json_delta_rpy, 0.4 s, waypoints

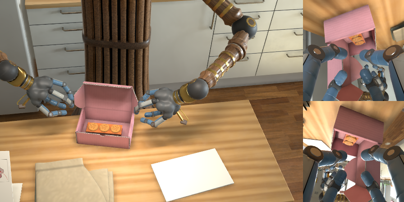R 578 -137 1026, -7 74 -67, -89 26 38, 48, tips 0 -31 179, 33 0 179, 0 37 179, -33 -1 179. L 586 188 1024, -12 -73 -67, 90 21 -38, 45, tips 0 30 178, 32 2 179, -2 -34 179, -32 1 179. Base. Camera 1837 226 2365, -70 0 -71, -5 100 5

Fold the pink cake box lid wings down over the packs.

{"right": {"position": {"x": -8.5, "y": -20.6, "z": 7.4}, "rotation": {"roll": 1.4, "pitch": -7.9, "yaw": -3.9}, "grip": 0.30, "thumb": {"thumb_x": 0.0, "thumb_y": -10.2, "thumb_z": 0.0}, "index": {"index_x": 8.6, "index_y": 0.0, "index_z": 0.0}, "middle": {"middle_x": 0.0, "middle_y": 4.8, "middle_z": 0.0}, "ring": {"ring_x": -8.1, "ring_y": 0.7, "ring_z": 0.4}}, "left": {"position": {"x": -7.3, "y": 21.8, "z": 6.1}, "rotation": {"roll": -1.7, "pitch": -8.2, "yaw": 3.8}, "grip": 0.30, "thumb": {"thumb_x": 0.0, "thumb_y": 11.0, "thumb_z": -0.1}, "index": {"index_x": 9.1, "index_y": -1.6, "index_z": 0.0}, "middle": {"middle_x": 1.9, "middle_y": -7.0, "middle_z": 0.1}, "ring": {"ring_x": -9.2, "ring_y": -0.6, "ring_z": 0.1}}, "base": {"forward": 0.2, "left": -0.2, "turn_left": -0.1}}
